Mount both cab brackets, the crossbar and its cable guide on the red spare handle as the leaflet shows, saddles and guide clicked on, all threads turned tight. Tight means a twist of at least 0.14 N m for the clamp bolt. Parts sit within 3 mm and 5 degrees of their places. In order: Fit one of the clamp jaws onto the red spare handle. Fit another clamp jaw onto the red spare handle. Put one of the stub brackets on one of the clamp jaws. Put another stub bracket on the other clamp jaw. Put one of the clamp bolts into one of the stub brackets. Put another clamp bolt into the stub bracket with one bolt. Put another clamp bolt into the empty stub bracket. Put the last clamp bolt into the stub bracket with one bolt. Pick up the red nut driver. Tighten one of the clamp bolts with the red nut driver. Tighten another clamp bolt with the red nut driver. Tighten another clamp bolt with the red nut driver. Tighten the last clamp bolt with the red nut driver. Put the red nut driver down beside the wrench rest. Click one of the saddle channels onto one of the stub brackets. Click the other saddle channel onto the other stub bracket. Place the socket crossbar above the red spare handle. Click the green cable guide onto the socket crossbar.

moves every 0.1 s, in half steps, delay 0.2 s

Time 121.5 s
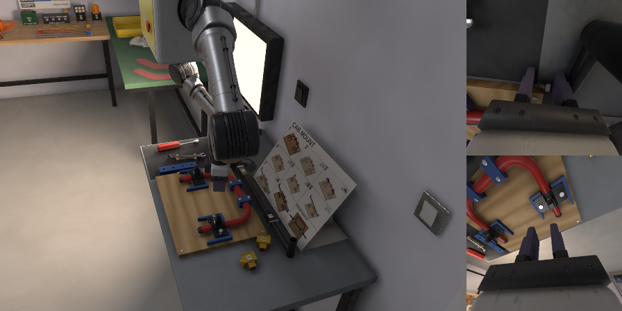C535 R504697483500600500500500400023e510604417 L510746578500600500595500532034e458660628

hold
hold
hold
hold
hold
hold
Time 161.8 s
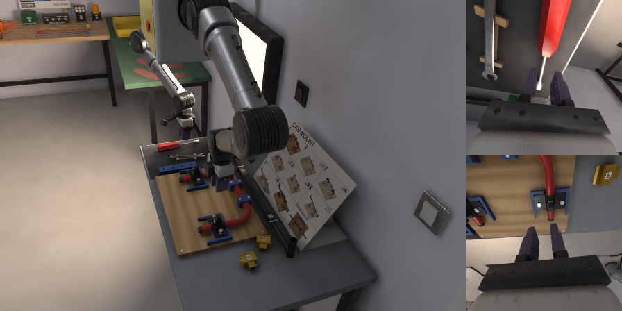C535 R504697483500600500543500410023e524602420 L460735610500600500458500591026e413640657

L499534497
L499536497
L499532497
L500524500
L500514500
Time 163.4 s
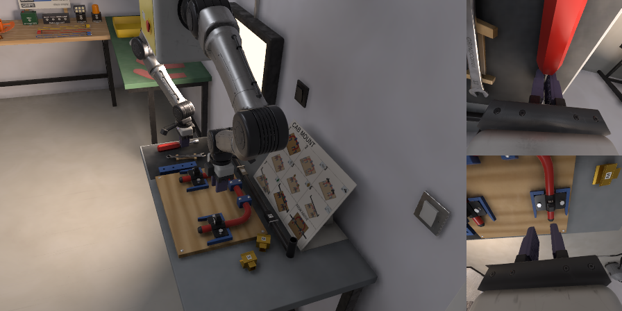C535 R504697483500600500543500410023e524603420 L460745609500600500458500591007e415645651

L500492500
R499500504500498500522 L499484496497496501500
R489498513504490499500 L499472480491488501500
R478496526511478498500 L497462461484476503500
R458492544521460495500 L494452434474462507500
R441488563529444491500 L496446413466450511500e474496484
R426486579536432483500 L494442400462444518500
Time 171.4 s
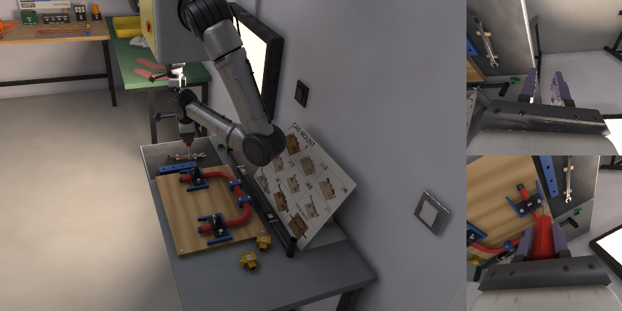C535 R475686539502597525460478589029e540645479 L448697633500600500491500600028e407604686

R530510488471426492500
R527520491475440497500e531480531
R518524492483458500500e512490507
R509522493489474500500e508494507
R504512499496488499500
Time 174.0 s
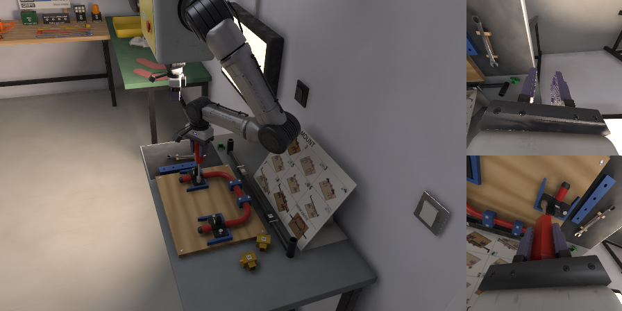C535 R483701535500600500441500580029e543644480 L448697633500600499491501600028e407604686

R500500500500620500500
R498500499500618500500
R498500499500618500500
R500498500502618501500
R500498500500620500500
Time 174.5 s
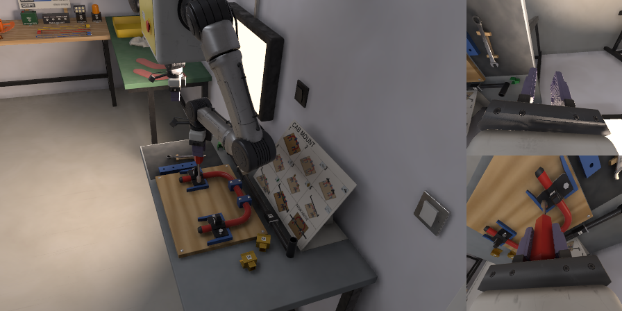C535 R483701535500600500536500593029e523648464 L448697633500600499491501600028e407604686

R498498499500620500500
R498500499500618500500e422502474
R498500499500618500500
R499500502500618500500
R499500502500620500500
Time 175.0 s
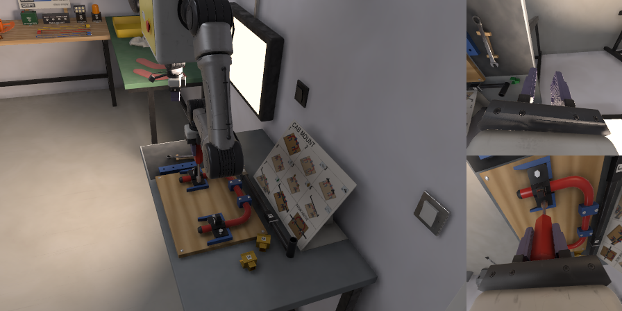C535 R483701535500600500600500509029e501649455 L448697633500600499491501600028e407604686

R500500500500620500500e413494494
R500500500502618501500
R499498502500618500500
R499498502500618500500
R499498502500620500500e398482522
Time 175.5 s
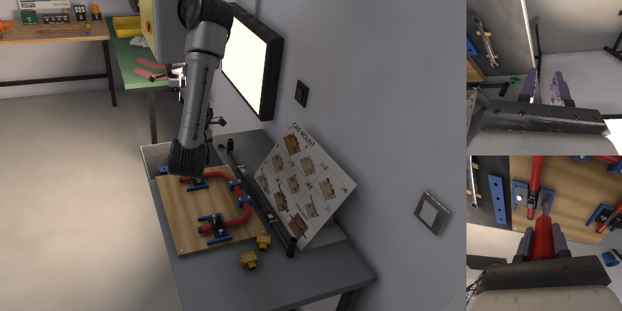C535 R483701535500600500543500410029e476647454 L448697633500600499491501600028e407604686

R499500502502620501500
R501500503500618500500
R501498503500618500500e395472553
R501498503500618500500
R502496501502610501500e408466566
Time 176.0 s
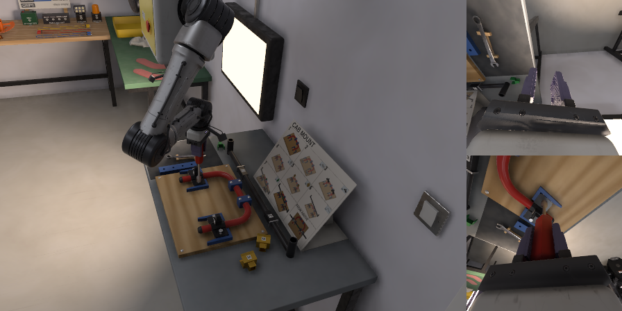C535 R483701535500600500438500422029e447641463 L448697633500600499491501600028e407604686

R502486501500570500500
R501474503501524498500
R502480501501492498500
R500492500500472500500
R499500502500436500500e558524457
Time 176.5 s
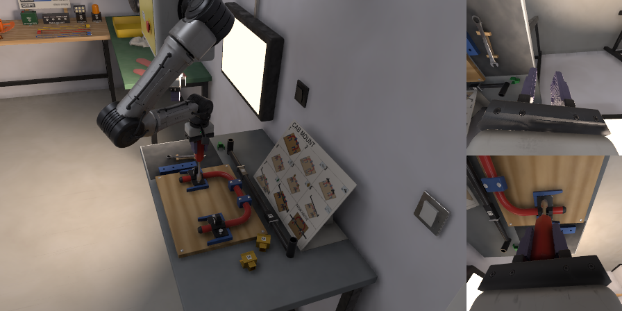C535 R483697535500600500412500452029e434635471 L448697633500600499491501600028e407604686

R499500502500402500500
R499500496500386500500e606536437
R499500497499382502500
R499500497499382502500
R500500500499382502500e610522468
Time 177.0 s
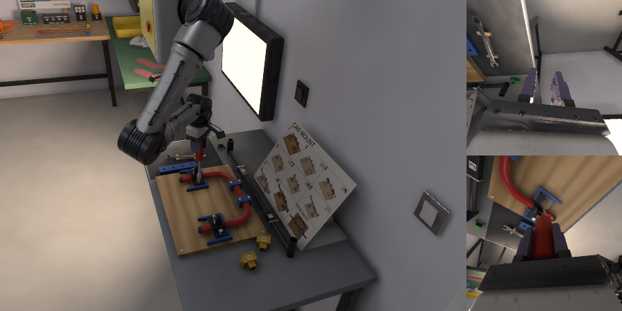C535 R483697535501600500478500402029e456643458 L448697633500600499491501600028e407604686

R500500500500382500500
R501500498500382500500
R499500497500382500500 L500500500
R501500498500382500500e603512499
R502500501499382502500
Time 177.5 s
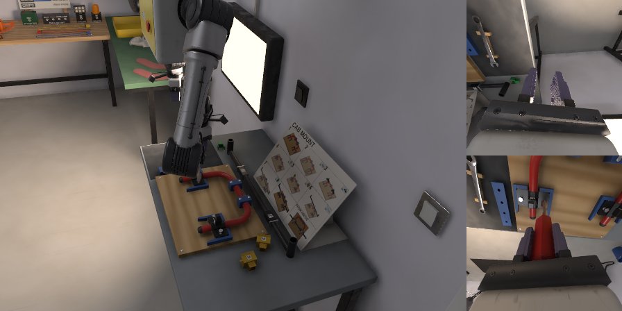C535 R482697535501600500583500445029e483648453 L448697633500600499491501600028e407604686

R502500501499384502500
R500500500500384500500
R501500498500382500500
R502498501500384500500
R502498501500384500500e584494533
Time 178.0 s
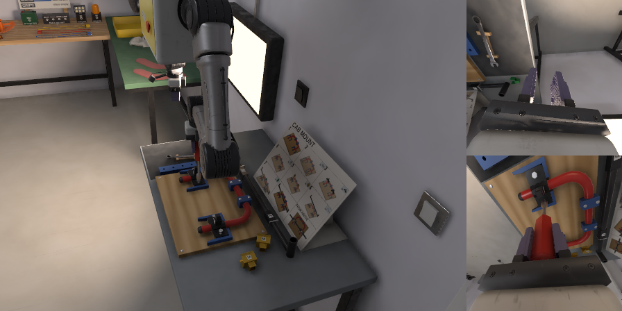C535 R483697535500600500587500549029e507649456 L448697633500600499491501600028e407604686

R500500500500384500500
R502500501500382500500
R499500502500384500500
R501498503500384500500
R499498502498382499500
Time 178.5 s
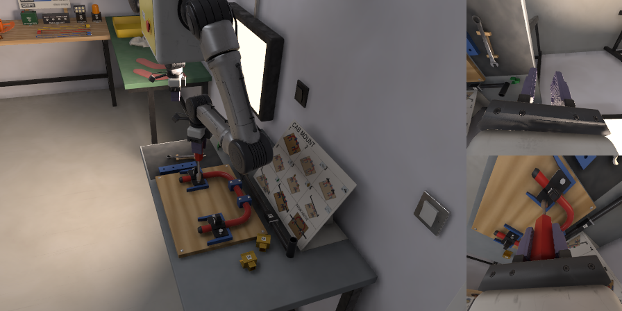C535 R483697535500600501508499600029e528647467 L448697633500600499491501600028e407604686

R499500502500382500500
R499500502500384500500e572478575
R500498500498392499500
R502498501497432501500
R500500500499476502500
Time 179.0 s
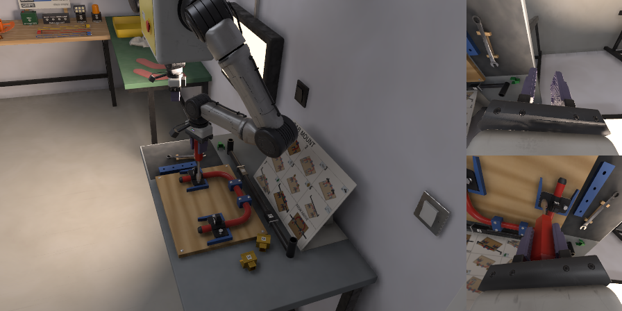C535 R483697535501600500413501549029e547642485 L448697633500600500491500600028e407604686

hold
hold
R499498502500500500500
hold
R500506500
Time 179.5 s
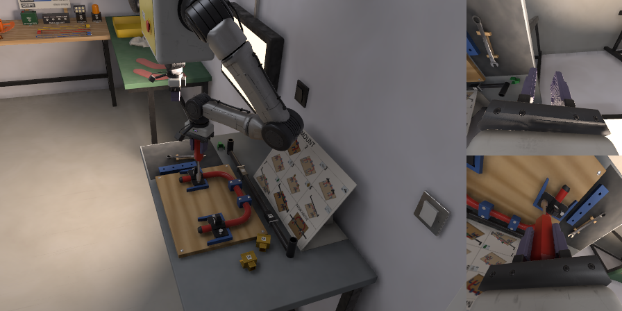C535 R483697535500600500411500545029e549641487 L448697633500600499491501600028e407604686

R500520500
R500524500
hold
hold
hold
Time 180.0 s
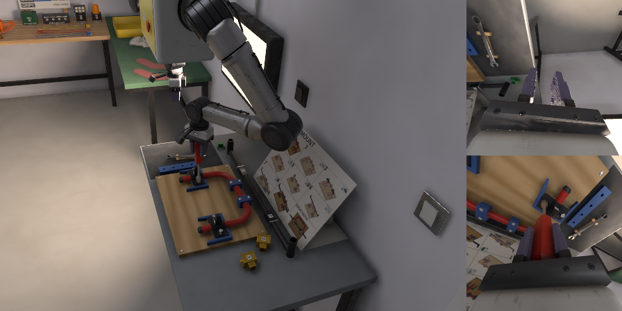C535 R483701535500600500411500545029e548642487 L448697633500600499491501600028e407604686

hold
R500500500500550500500
R500500500500598500500
R499500497500618500500
R501500498500620500500
R501500498500620500500
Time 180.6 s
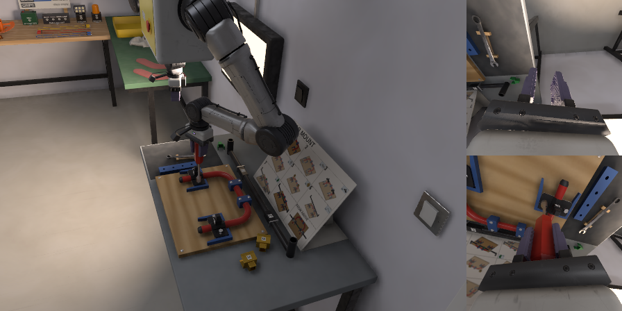C535 R483701535500600500440500580029e539645476 L448697633500600499491501600028e407604686

R499500497500618500500
R500500500500618500500
R500498500500620500500
R498498499500620500500
R498500499500618500500
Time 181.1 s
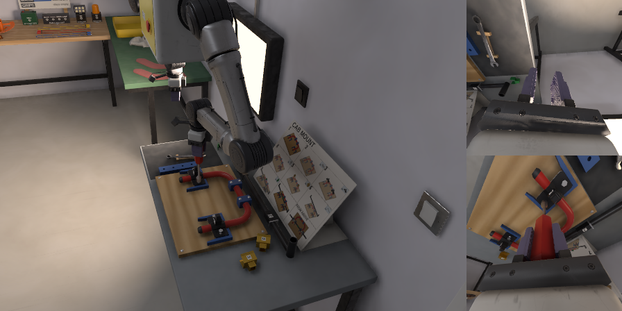C535 R483701535500600500556500583029e518648461 L448697633500600499491501600028e407604686

R500500500500618500500e424502474
R500500500499618502500
R500500500499620502500
R498500499500618500500
R497498501500618500500
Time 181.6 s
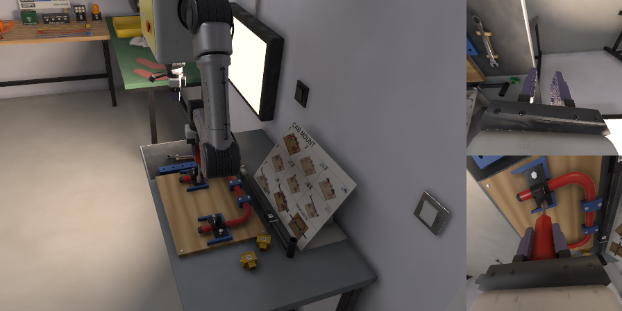C535 R483701535500600500600500498029e496649454 L448697633500600499491501600028e407604686

R497498501500620500500e408492501
R499498502500618500500
R499500502499618502500
R499500502499620502500
R499498502500618500500e397480531
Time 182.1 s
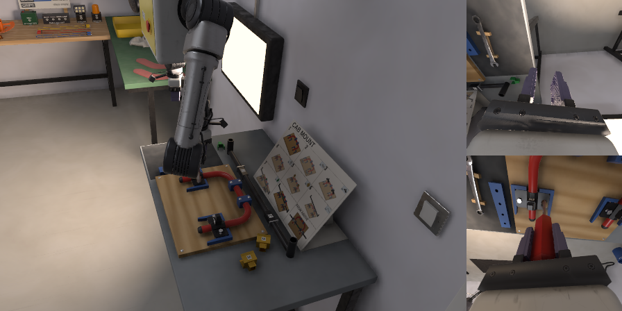C535 R483701535500600500532500405029e470646455 L448697633500600499491501600028e407604686

R501498503500618500500
R503498503500618500500
R501498503500618500500e398466563
R501496503500610500500
R502486501500570500500
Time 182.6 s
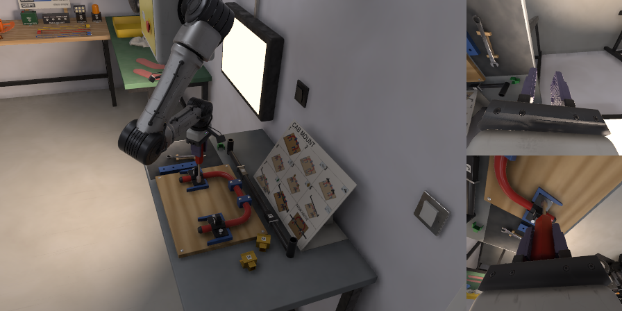C535 R483701535500600500437499422029e442639467 L448697633500600499491501600028e407604686

R501476503
R502480501501492498500e506500489
R500492500501472498500e524510475
R500498500500436500500e554524456
R499500502500402500500
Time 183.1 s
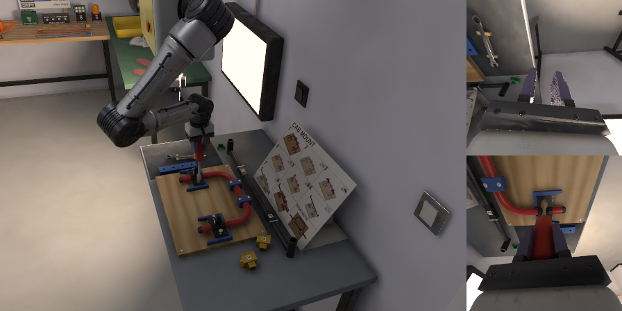C535 R483697535500600500415500447029e436636470 L448697633500600499491501600028e407604686

R500500500500386500500e604534438
R499500497499382502500
R499500497499382502500
R498500499499382502500e608524467
R500500500500382500500
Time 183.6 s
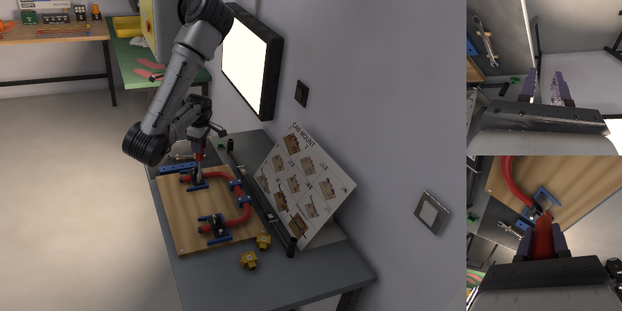C535 R483697535501600500489500401029e461644457 L448697633500600499491501600028e407604686

R501500498500384500500
R501500498499384502500
R501500498499382502500e603510499
R502500501500382500500
R502500501500384500500
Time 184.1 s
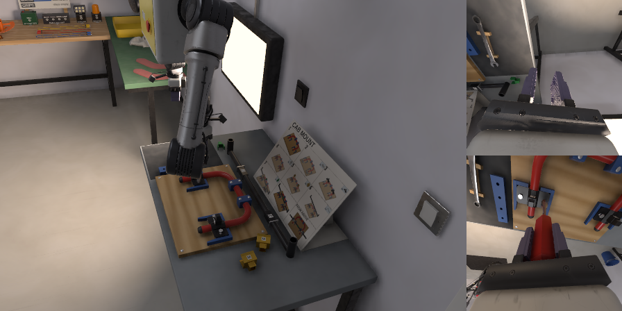C535 R483697535501600500589500454029e489648453 L448697633500600499491501600028e407604686

R500500500499384502500
R500500500499384502500
R502500501500384500500
R502500501500384500500e586496532
R500498500500384500500
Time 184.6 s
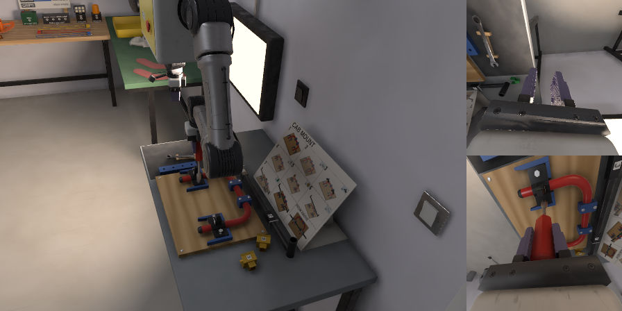C535 R483698535500600500587500549029e511649458 L448697633500600499491501600028e407604686

R502498501500382500500
R499498502499382502500
R499500502499384502500
R499500502500384500500
R499500502500384500500
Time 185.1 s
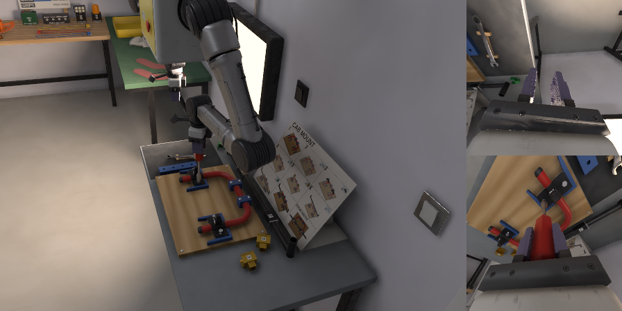C535 R483698535500600500486500599029e532646470 L448697633500600499491501600028e407604686

R499498502500382500500
R500498500500392500500
R500498500499432502500
R500500500499476502500
hold
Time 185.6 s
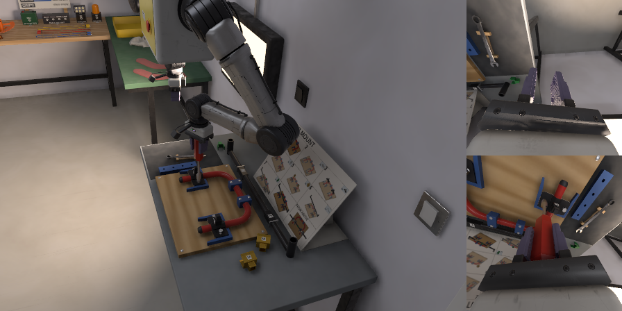C535 R483697535500600500413500549029e548642486 L448697633500600500491500600028e407604686

hold
hold
hold
R502512501
R502524501
R502518501
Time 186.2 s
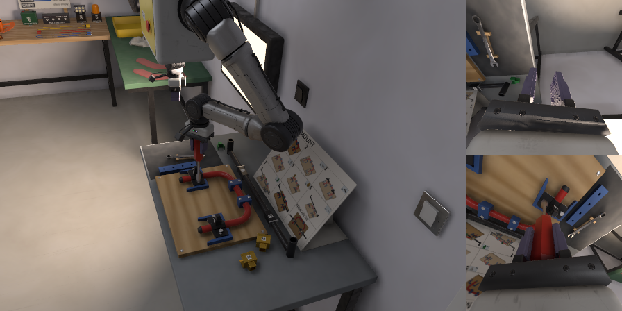C535 R483698535499600500411499545029e548642486 L448697633500600499491501600028e407604686

hold
hold
hold
R500500500
R500500500501508498500
R500500500501546498500
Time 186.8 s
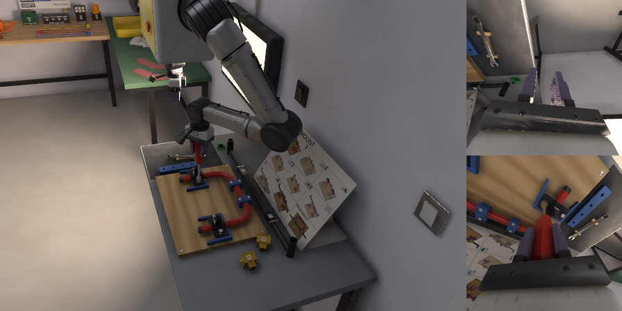C535 R483701535499600500411499546029e548642486 L448697633500600499491501600028e407604686

R500500500500590500500
R500500500500612500500
R500500500500616500500
R500500500501614498500
R498500499503614499500
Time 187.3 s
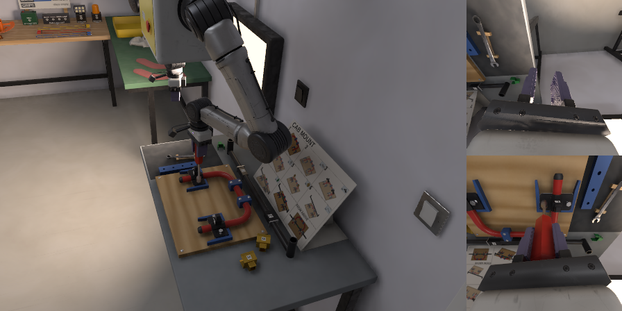C535 R483701535500600500468500595029e535646472 L448697633500600499491501600028e407604686

R501498498502614501500e434508454
R500498500502616501500
R500500500500614500500
R498500499500614500500
R500500500500616500500
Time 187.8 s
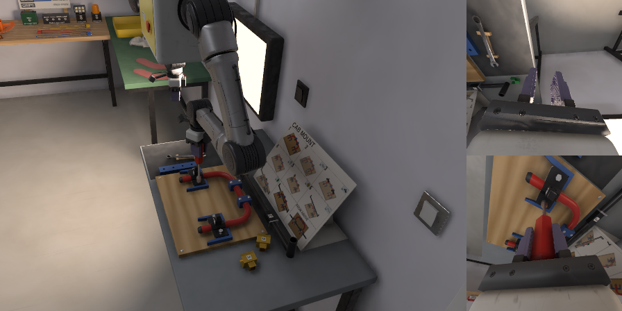C535 R483701535500600500575500566029e515649460 L448697633500600499491501600028e407604686

R500500500500616500500
R499500502500614500500e423500484
R500498500500614500500
R499498502500614500500
R499498502500614500500
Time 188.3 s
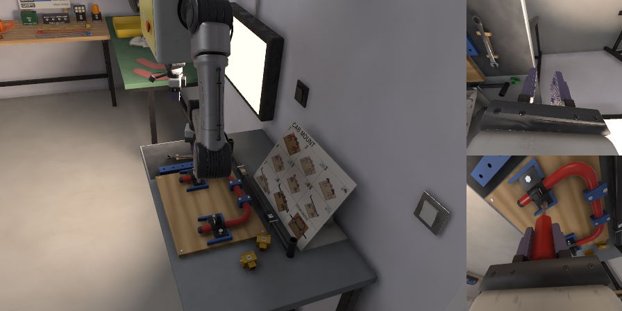C535 R483701535500600500597500475029e494649454 L448697633500600499491501600028e407604686

R499500502500614500500
R501500503500614500500e409488509
R501500503500614500500
R502496501500606500500
R500486500501568498500
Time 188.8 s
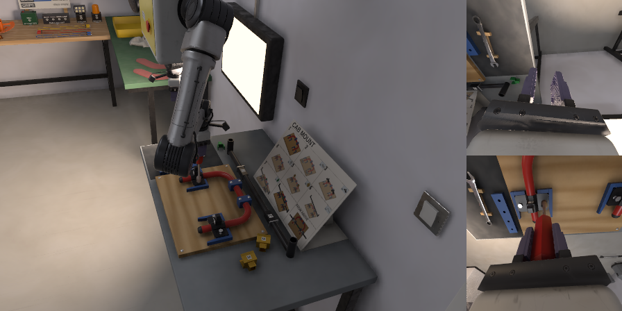C535 R483701535500600499525500403029e468646455 L448697633500600499491501600028e407604686

R500476500501522498500
R502482501500492500500
R500492500500474500500e531508490
R500498500500438500500
R500500500500404500500
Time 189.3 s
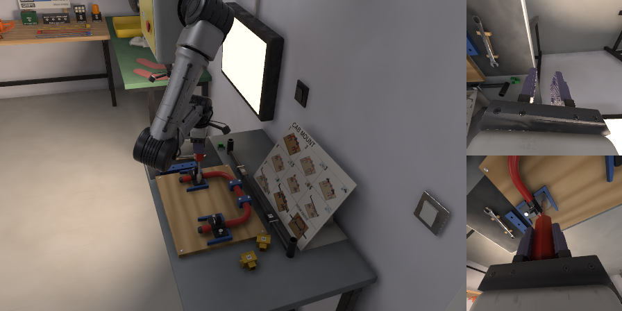C535 R483698535500600500504500400029e462645456 L448697633500600499491501600028e407604686

R501500498500390500500
R501500498499388502500
R501500498499388502500e599510498
R500500500500388500500
R501500498500388500500
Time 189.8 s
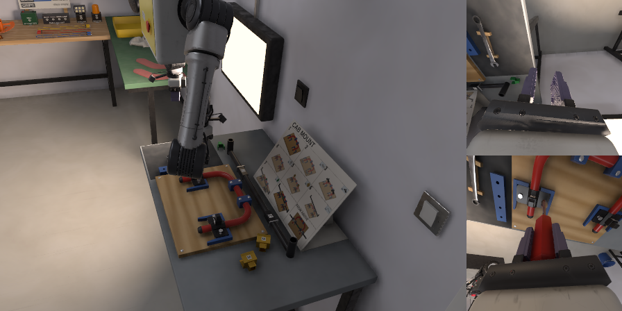C535 R483698535500600500585500447029e487648453 L448697633500600499491501600028e407604686

R500500500500388500500
R502500501500388500500
R502500501500388500500e585500525
R502500501500388500500
R502498501498388499500
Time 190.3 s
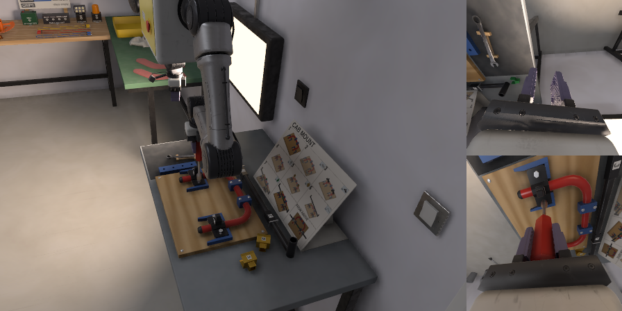C535 R483698535501600501588499547029e509649457 L448697633500600499491501600028e407604686

R500498500497388501500
R500500500499388502500
R502500501500388500500
R499498502500388500500
R499498502500388500500e574484559
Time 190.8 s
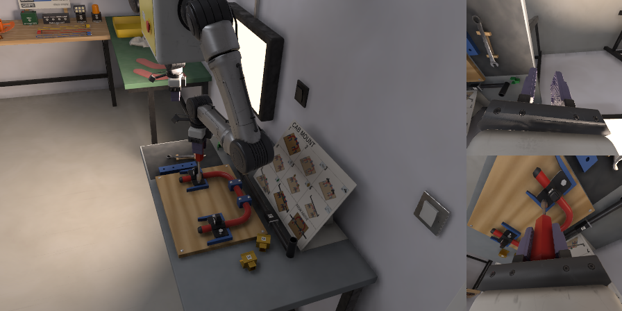C535 R483698535500600500493500600029e529647467 L448697633500600499491501600028e407604686

R499500502500388500500
R501500503500388500500
R499500502499396502500
R500498500497436501500
R500498500500476500500
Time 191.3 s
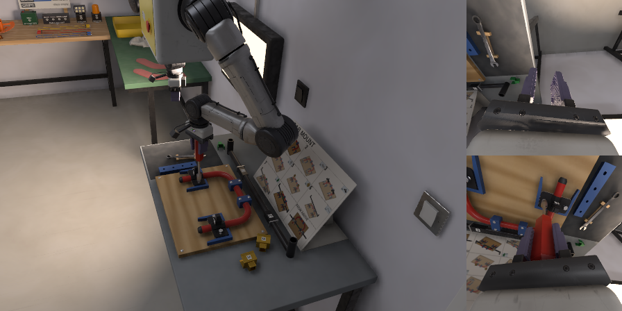C535 R483698535500600501416500554029e547642485 L448697633500600499491501600028e407604686

R498498499500496500500
hold
hold
hold
R500500500
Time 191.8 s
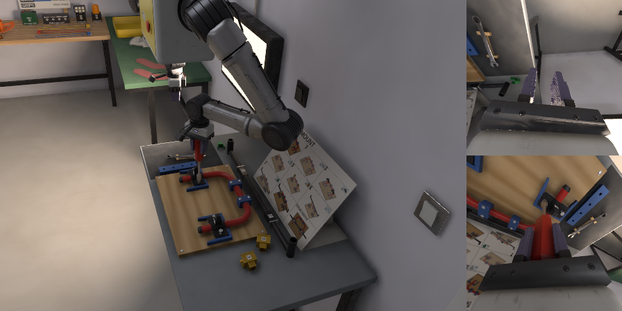C535 R483698535500600500411500545029e548641487 L448697633500600499491501600028e407604686

R500508500
R498520499
R498520499
R500510500
R500502500
hold
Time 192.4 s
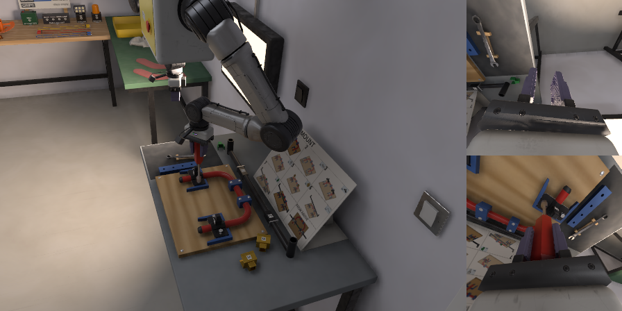C535 R483701535500600500411500545029e548642487 L448697633500600499491501600028e407604686

hold
R500498500500548500500
R500498500500596500500
R499500497502614501500
R501500498502614501500
R500500500500616500500
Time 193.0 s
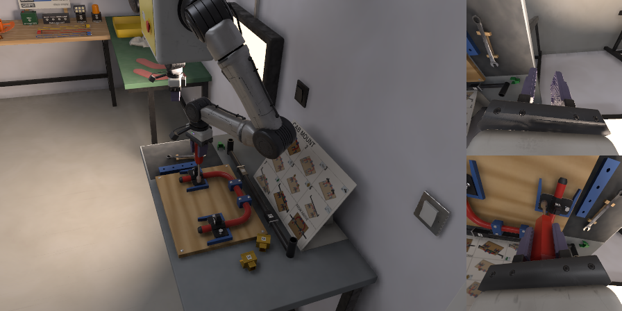C535 R483701535500600501458500591029e539645476 L448697633500600499491501600028e407604686

R500500500500614500500
R500500500500614500500
R500500500500616500500
R500500500500616500500
R500500500500614500500
